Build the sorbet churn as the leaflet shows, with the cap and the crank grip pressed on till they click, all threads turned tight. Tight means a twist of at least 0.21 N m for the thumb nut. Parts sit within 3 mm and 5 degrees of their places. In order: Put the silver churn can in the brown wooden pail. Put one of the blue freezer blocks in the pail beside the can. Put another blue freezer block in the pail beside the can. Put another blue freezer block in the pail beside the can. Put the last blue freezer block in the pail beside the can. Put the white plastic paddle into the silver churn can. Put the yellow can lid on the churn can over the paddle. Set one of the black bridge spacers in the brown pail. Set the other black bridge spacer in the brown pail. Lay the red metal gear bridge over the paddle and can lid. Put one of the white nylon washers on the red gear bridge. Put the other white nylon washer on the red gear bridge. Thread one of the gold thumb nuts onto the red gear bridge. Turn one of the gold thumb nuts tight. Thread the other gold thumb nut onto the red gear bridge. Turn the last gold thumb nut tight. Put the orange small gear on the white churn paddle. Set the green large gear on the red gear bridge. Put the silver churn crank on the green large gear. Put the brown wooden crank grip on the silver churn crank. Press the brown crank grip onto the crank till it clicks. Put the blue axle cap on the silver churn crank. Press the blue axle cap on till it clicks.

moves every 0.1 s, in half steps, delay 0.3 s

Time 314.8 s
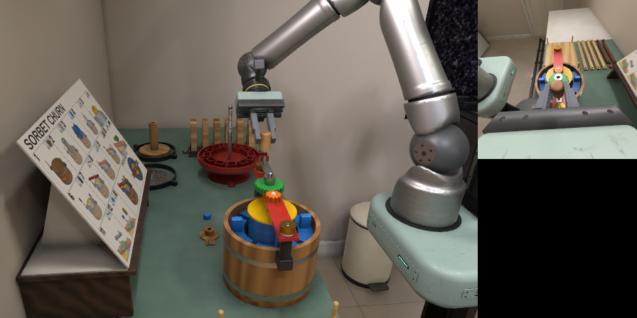C525 R516592461512555417401499485025e578506486

R500524497
R500520497
R500514500
hold
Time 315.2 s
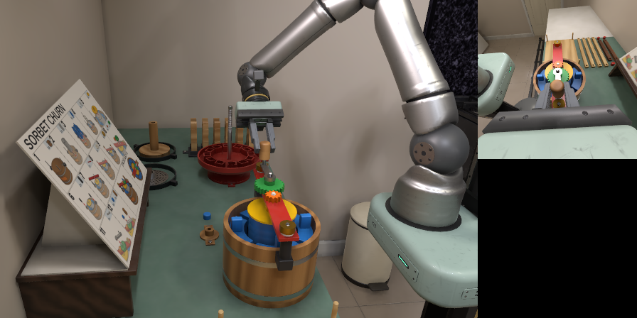C525 R516598461512555417401499485025e576508490

hold
R500504500500500500521
hold
hold
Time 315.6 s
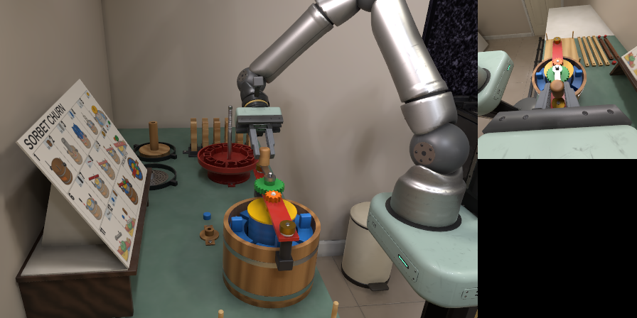C525 R516601461512555417401499485025e575509491

R500498500
hold
hold
R499490516
